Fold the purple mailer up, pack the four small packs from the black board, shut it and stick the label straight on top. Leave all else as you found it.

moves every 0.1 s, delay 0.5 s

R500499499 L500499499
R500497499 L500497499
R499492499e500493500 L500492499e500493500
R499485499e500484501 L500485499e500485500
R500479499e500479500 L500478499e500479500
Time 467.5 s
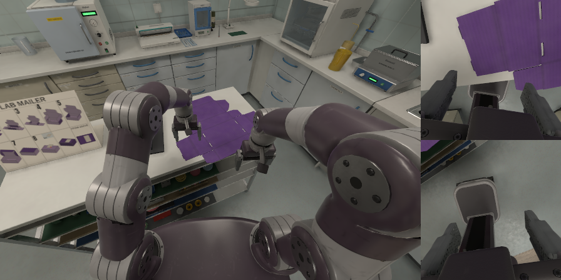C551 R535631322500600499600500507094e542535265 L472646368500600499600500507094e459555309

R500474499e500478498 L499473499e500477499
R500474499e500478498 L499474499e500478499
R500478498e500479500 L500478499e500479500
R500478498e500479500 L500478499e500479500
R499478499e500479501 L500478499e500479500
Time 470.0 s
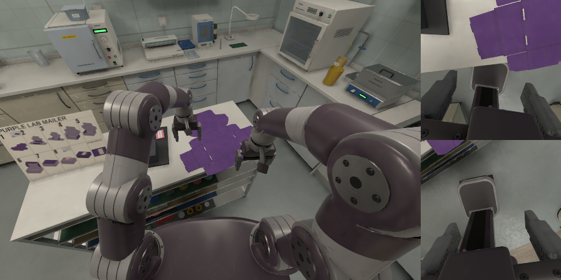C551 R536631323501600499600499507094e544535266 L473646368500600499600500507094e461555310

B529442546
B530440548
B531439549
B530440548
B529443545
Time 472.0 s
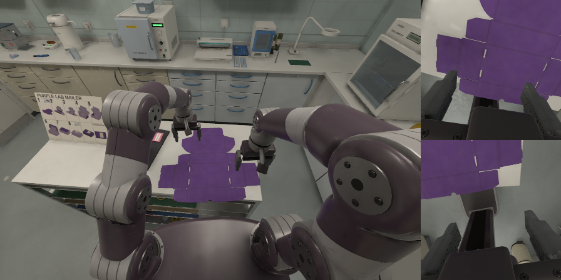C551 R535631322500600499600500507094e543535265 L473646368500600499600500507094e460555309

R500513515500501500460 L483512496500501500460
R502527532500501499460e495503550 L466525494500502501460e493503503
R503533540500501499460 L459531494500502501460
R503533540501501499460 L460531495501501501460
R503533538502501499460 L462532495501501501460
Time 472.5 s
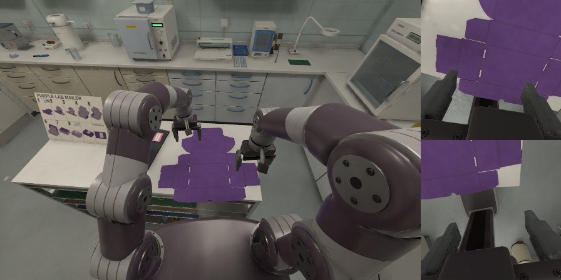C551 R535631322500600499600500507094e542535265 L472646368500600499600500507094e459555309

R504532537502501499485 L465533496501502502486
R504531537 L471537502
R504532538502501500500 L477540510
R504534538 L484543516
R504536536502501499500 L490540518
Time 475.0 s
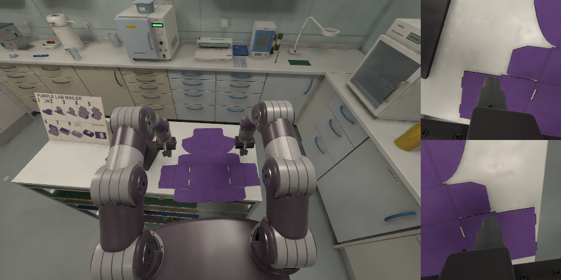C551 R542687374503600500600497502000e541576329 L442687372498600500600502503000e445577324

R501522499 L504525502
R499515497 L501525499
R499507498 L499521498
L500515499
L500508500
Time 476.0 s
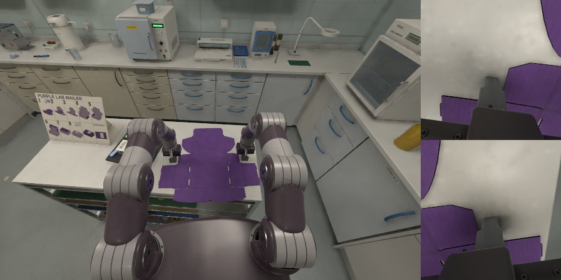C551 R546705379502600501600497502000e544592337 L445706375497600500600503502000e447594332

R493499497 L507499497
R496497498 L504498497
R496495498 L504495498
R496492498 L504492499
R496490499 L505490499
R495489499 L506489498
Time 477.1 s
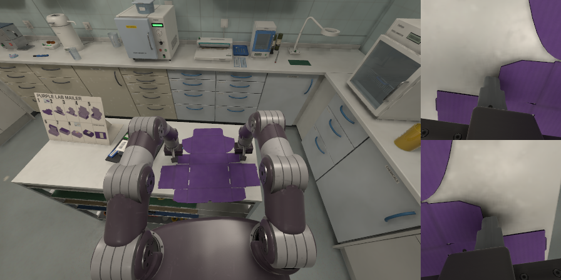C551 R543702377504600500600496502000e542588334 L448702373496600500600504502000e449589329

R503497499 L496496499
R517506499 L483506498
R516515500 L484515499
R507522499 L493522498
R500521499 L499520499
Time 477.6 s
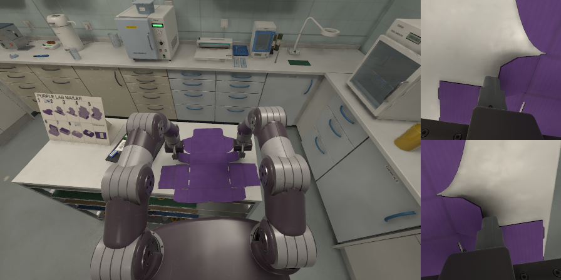C551 R540695377504600500600496502000e540582333 L451695374496600500600504502000e451584328

R497514499 L502514499
R494506498 L506506499
R492500498 L508500498
R493492499 L507492499
R493486499 L507486499
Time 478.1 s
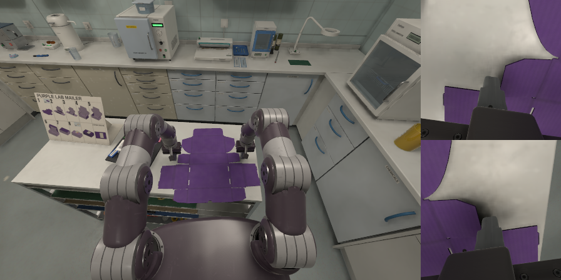C551 R545702376502600500600498502000e543589335 L446702373498600499600502502000e447590330

R491482499 L510483499
R487481499 L513481499
R481480499 L519480499
R478481499 L522482499
R485489499 L515489499
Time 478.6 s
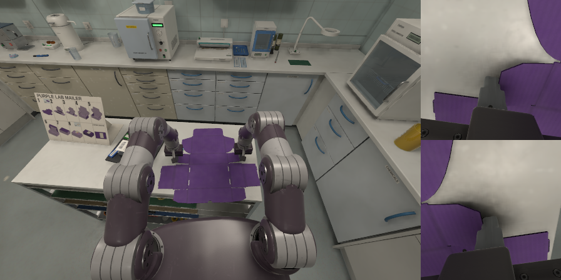C551 R542702376503600500600497502000e541588335 L449703373497600500600503503000e449590329

R494496499
hold
L501499499
hold
hold
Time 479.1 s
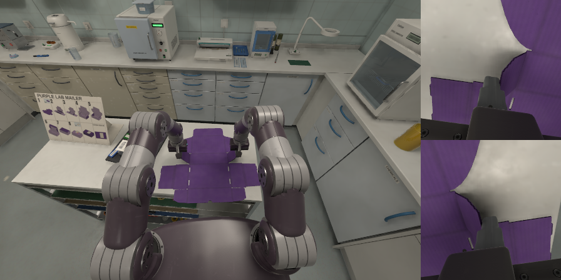C551 R534693377503600500600497502000e536581332 L457693374497600500600503502000e454583327

R500499498
hold
R500498498
hold
hold
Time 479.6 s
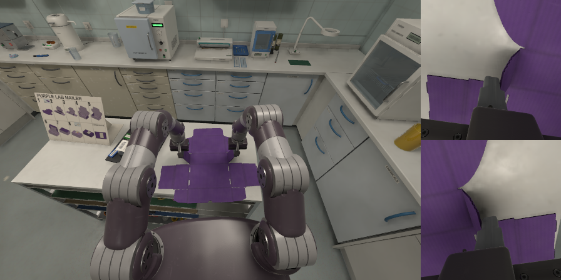C551 R534692376503600500600497502000e536581332 L458693374497600500600503502000e454583327

hold
R486495499 L513495499
R473493498 L526492500
R467498498 L533498500
R465507498 L534508500
R467520498 L532520500
R472529499 L527529500
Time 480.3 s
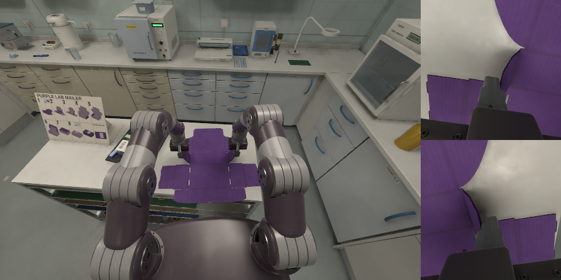C551 R533692376503600500600497502000e535580331 L458693373497600500600503502000e456583327

R484525499 L516526499
R494516499 L507517499
R499507499 L502507499
R500500498 L499500498
R503487498 L496488498
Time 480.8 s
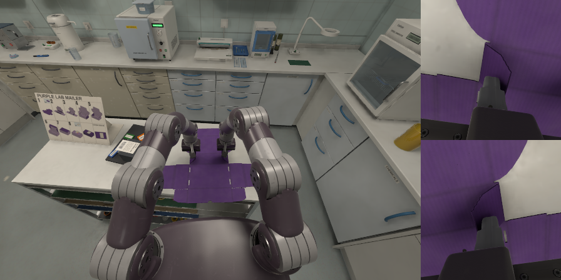C551 R516697376503600500600497502000e524587333 L475697374497600500600503502000e466590328

R509473499 L491474498
R518469499 L482469498
R527472496 L473472495
R534475483 L467474482
R537477468 L465477466
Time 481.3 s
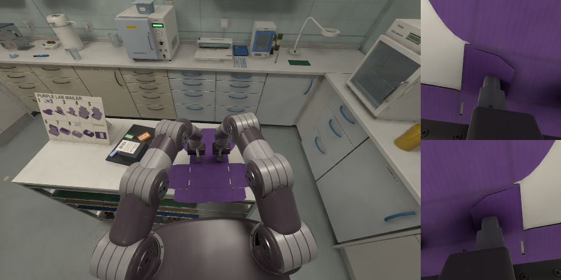C551 R513702376503600500600497502000e523589333 L478703374497600500600503502000e467592328

R534486455 L468487453
R529497447 L473497446
R526505445 L476504443
R525507446 L478507444
R525508445 L478508444
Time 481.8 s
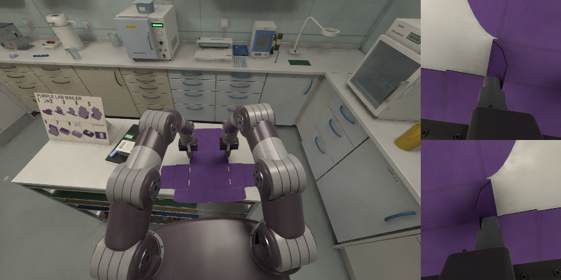C551 R526688371502600501600498502000e533573326 L465688369498600501600502502000e458575322

R524510446 L478510446
R519522456 L483522455
R512533468 L490533467
R506532483 L495532482
R502523494 L498523493
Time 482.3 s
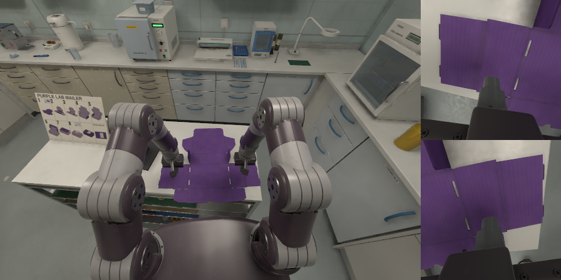C551 R540687347502600501600498502000e540565319 L453688344498600501600502502000e452566315

R500516498 L500516498
R500512499 L500512500
R500506499 L500507499
R500499499 L500501499500500500514
L500500500500500500505
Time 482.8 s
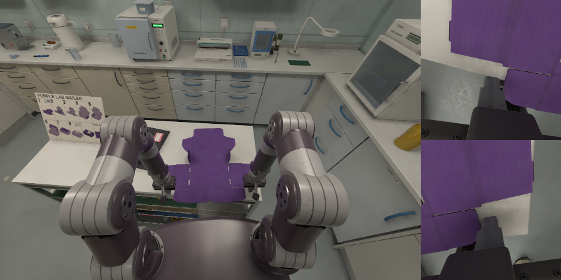C551 R548700327502600500600498502000e546574315 L445701324498600500600502502000e446574311

L500500500
hold
hold
R493499498 L507500499
R487500497 L513501499
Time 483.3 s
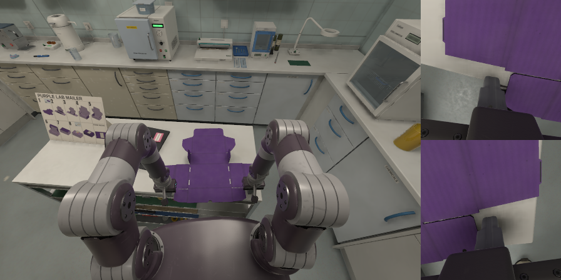C551 R548705327502600500600498502000e546579315 L445705324497600500600503502012e447579311

R489500498 L512501499
R494500499 L508501498
R497498499 L505499498
R497495499 L505496499
R496493498 L504493499
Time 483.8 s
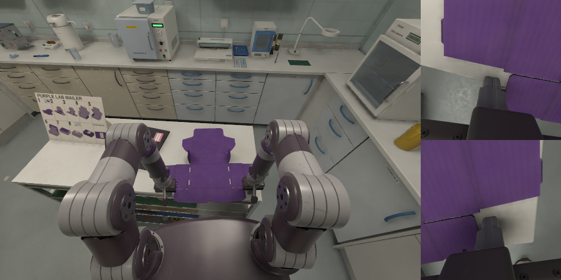C551 R547705326503600500600497502000e544579313 L447705324497600500600503502000e449579311

R495492498 L504492499
R494491498 L505491498
R494489498 L506490498
R493488498 L507488498
R492488498 L508488498
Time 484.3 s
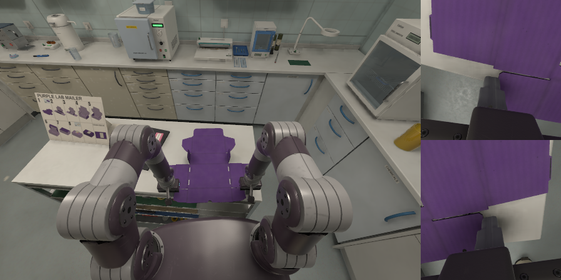C551 R545703327504600500600496502000e542577312 L449704324496600500600504502000e450577309

R490488498 L510488498
R491490498 L509490498
R505498499 L496498498
R518507499 L483507498
R516516499 L484516499
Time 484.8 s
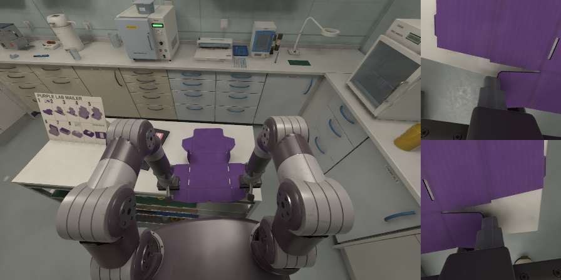C551 R543697326504600500600496502000e541571311 L451698324496600500600504502000e452571309

R507522499 L493522499
R500520499 L499520499
R497513498 L502514499
R494506498 L506506499
R492500499 L508500499
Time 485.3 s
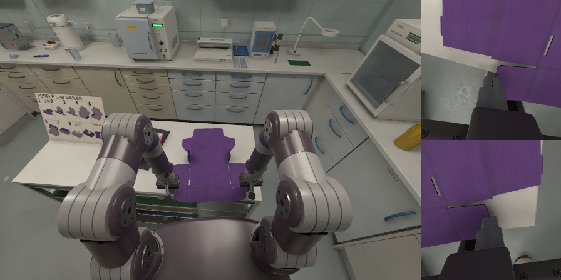C551 R545695326503600500600497502000e543569313 L449696324497600500600503502000e450570310

R493493499 L507492500
R493487499 L507487500
R491483499 L509483500
R488481499 L513482499
R482481499 L518481499
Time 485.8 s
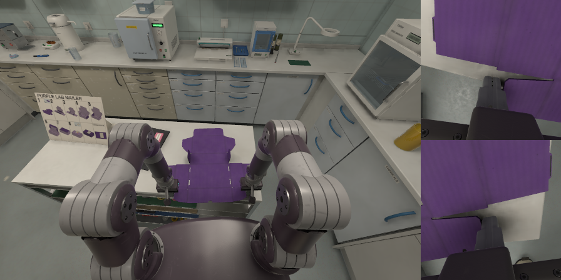C551 R545704326503600500600497502000e543578313 L449705323497600500600503502000e450578311

R478482499 L522482499
R485489499 L516489499
R494497499
hold
hold
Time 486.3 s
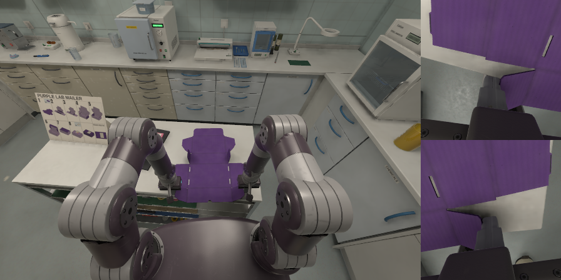C551 R541697326503600500600497502000e540571312 L453698324497600500600503503000e453572310

hold
hold
hold
hold
hold
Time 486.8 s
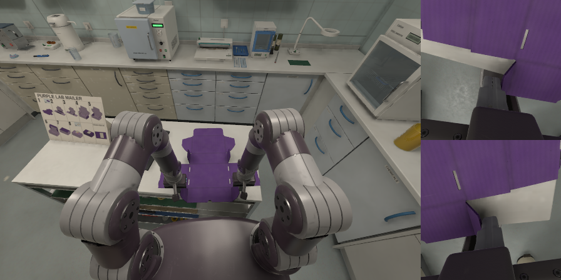C551 R535692326503600500600497502000e536567310 L459693324497600500600503502000e457567308

R487495499 L513496499
R473493498 L526493499
R466498498 L533499499
R465508498 L535508499
R467521499 L533520500
R472529499 L527529500
R483526498 L516526499
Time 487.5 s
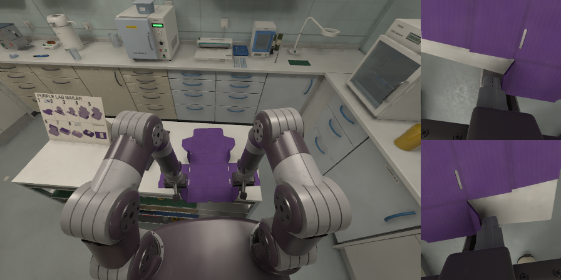C551 R533692326503600500600497502000e534566310 L461692324497600500600503502000e459567307

R493517498 L507517499
R498508498 L502508498
R499500498 L500502498
R502488498 L497489498
R508474499 L492475498
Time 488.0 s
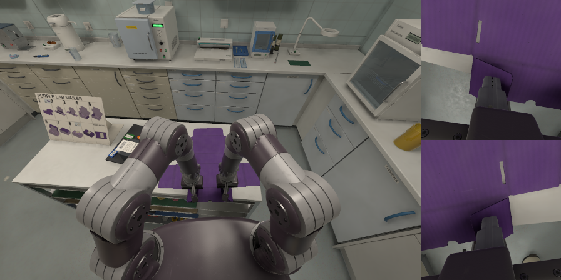C551 R515700326504600500600496502000e520576311 L478701324496600500600504502000e473576309

R518470499 L482470498
R528473500 L471473499
R538474509 L461475507
R544477518 L455477516
R548488524 L451487522
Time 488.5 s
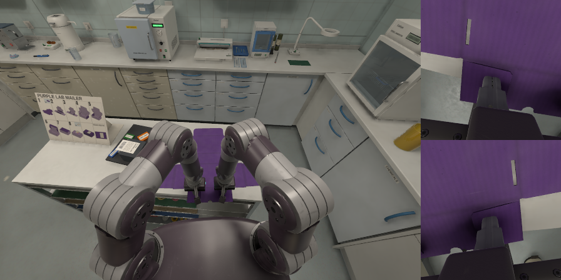C551 R515699326503600500600497502000e521572309 L478699324497600500600503502000e472572307

R550499526 L449499523
R551505527 L447505524
R552506526 L447506524
R552506526 L447506523
R550509525 L449509523501500502500
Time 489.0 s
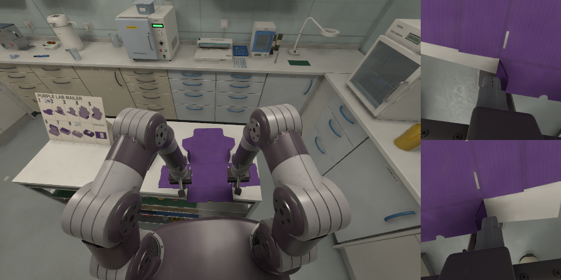C551 R533686331501600500600499502000e537562310 L460686329498600500600502502000e455563307

R539521523 L459521521
R527533518 L472533517
R514532510 L485531510
R504523503 L495523503
R500517499 L499517498
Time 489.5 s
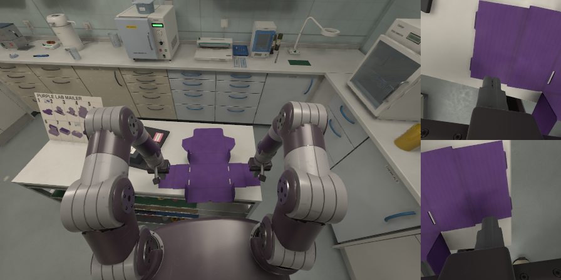C551 R560689346501600500600499502000e555569318 L433690342499600500600501502000e437569314

R500513497 L500513497
R500507499 L500507499
R500502500
L499505499
hold
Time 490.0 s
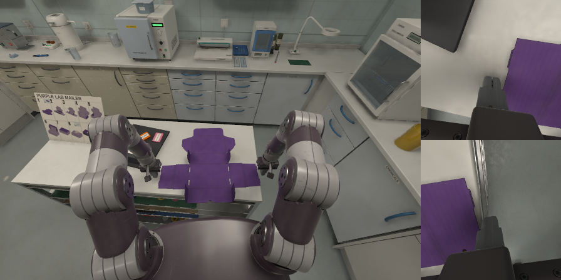C551 R570702352502600499600498502000e560581323 L423703348498600500600502502000e431581319

hold
hold
R499499500
hold
R499499500
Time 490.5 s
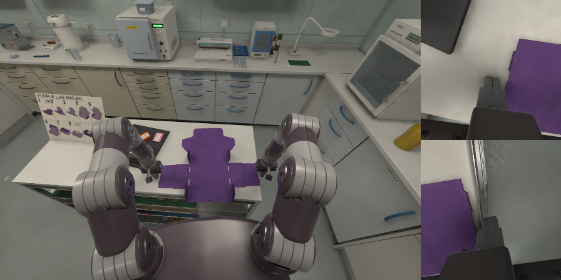C551 R569706352502600500600498502000e560585326 L423705349497600500600503502000e431584321

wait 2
R493497500 L506503500
R487496501 L511501500
R488497501 L511500500
R488496501 L506500500
R488494501 L499498499
R488492501 L497496499
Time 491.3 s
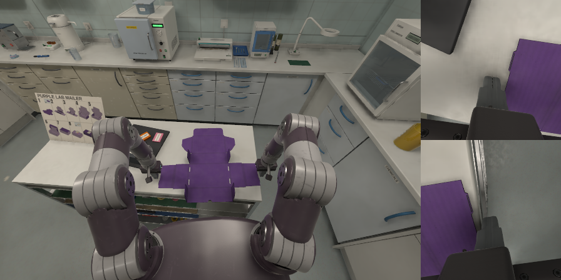C551 R569706353502600500600498502000e560584326 L424705349497600500600503502000e431584321

R496498499500500500514 L496500499 B500500500
R496498499500500500505
hold
hold
R496498499501499502500
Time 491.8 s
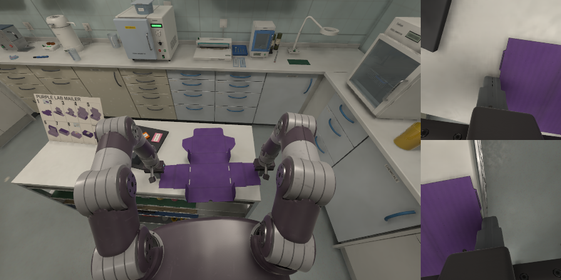C551 R566706352504600499600496501000e556584326 L425704348496600500600504502000e431583321

hold
R497499499
R498499499
L499500499
R500499499
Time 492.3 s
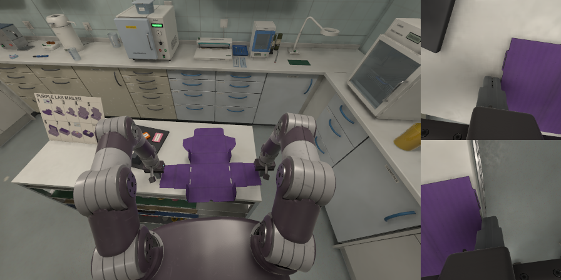C551 R568706352506600499600494501000e557584325 L426705348497600500600503502000e433583321

hold
R500499499 L500500499
R502499500501499502500 L505500500
R504498502501498503500 L509500501
R502498502 L508500501
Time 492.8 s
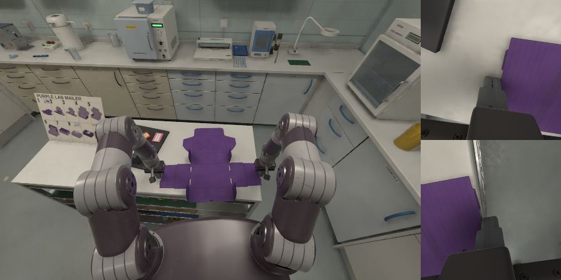C551 R569706352505600499600495501000e558584326 L427705348497600500600503502000e434583321

R499499500 L506500500
R497498499 L503498499
R497495498 L502495499
R496492498 L503492498
R496490498 L503490498
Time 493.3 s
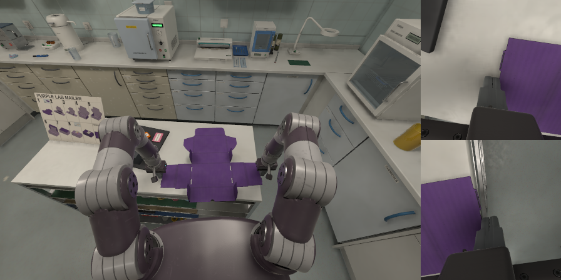C551 R570705353502600500600498503000e561584326 L430705349497600500600503502000e436583322

R495489498 L504489498
R494488498 L506488499
R493487498 L507487499
R492486498 L508486499
R490486499 L510486499
